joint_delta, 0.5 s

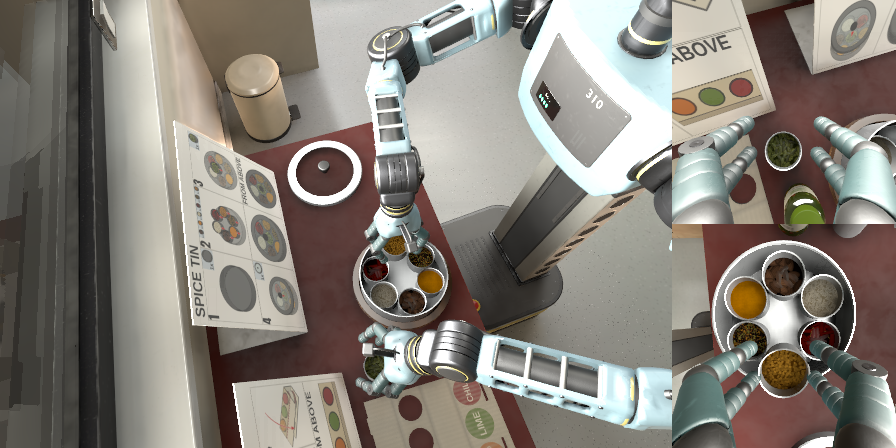R joints 72 12 -76 88 -106 88 -103, 455 59 98, 2 20 -98, 100 -7 0, 53, tips 19 -35 131, 19 34 131, -19 33 131, -19 -34 131. L joints 95 61 -107 100 -100 45 -71, 589 253 103, 49 -23 -84, -41 -91 0, 61, tips 19 38 131, 19 -38 131, -19 -38 131, -19 38 131. Torso joints 716. Base. Camera 632 345 910, -8 -42 -90, -94 33 -7

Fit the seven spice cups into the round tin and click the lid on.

R488501489495489484496501t500500500i500500500m500487498r500514498 L500500500500500500500501i500500500m500500500r500500500 B500500500
